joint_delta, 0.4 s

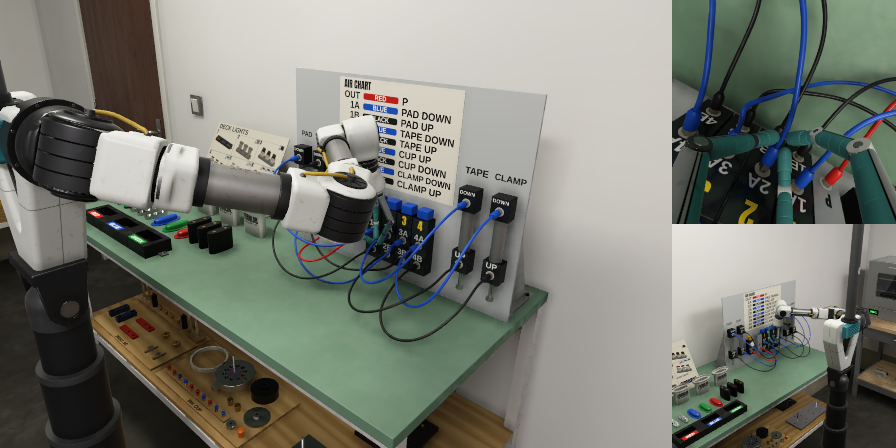R joints 71 38 -73 92 64 -87 -40, 698 -201 138, 24 0 -97, -2 100 0, 10, tips 0 -13 199, 8 5 199, -10 7 199. Torso joints 493. Base. Camera -223 -933 668, 67 63 -38, 69 -72 1

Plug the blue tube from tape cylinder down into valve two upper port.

R502497500495501499498490t500507501i494497501m506496500 B500500500
